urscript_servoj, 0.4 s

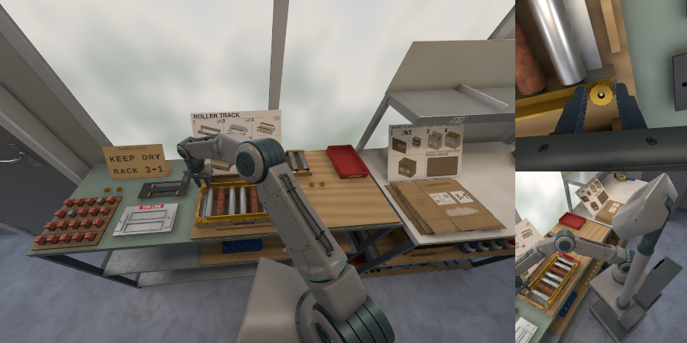R joints -47 58 25 65 -24 62 60, 388 566 91, 0 0 -100, -23 97 0, 32. Torso joints 582. Base. Head 18 48. Camera -2 175 732, 64 21 -74, 31 -95 0
servoj([-0.8234, 1.0051, 0.4404, 1.1347, -0.4184, 1.0890, 1.0419])
rq_move(181)
set_torso([0.582])
set_base([0.000, 0.000, 0.0000])
set_head([0.3141, 0.8375])

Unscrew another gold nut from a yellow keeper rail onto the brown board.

servoj([-0.9135, 0.9773, 0.2552, 1.1375, -0.2401, 1.0573, 1.8926])
rq_move(183)
set_torso([0.583])
set_base([0.000, 0.000, 0.0001])
